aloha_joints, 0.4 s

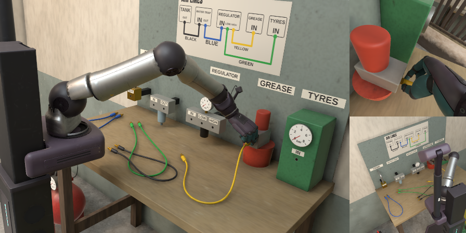R joints 47 64 50 79 79 -55 -51, 679 -263 116, 36 5 -93, 14 -99 0, 2, tips 15 36 124, 16 60 126, 6 45 63, -10 43 56, -22 42 51. Torso joints 704. Base. Camera -359 -1001 684, 61 70 -36, 77 -64 6
[0.817, 1.109, 0.870, 1.387, 1.381, -0.962, -0.885, 0.02, 0.015, 0.036, 0.124, 0.016, 0.060, 0.126, 0.006, 0.045, 0.063, -0.010, 0.043, 0.056, -0.022, 0.042, 0.051, 0.704, 0.000, 0.000, 0.000]

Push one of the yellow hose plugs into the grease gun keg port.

[0.819, 1.107, 0.870, 1.390, 1.380, -0.962, -0.885, 0.00, 0.016, 0.065, 0.110, 0.022, 0.029, 0.111, 0.006, 0.045, 0.062, -0.011, 0.043, 0.056, -0.021, 0.041, 0.051, 0.704, 0.000, 0.000, 0.000]
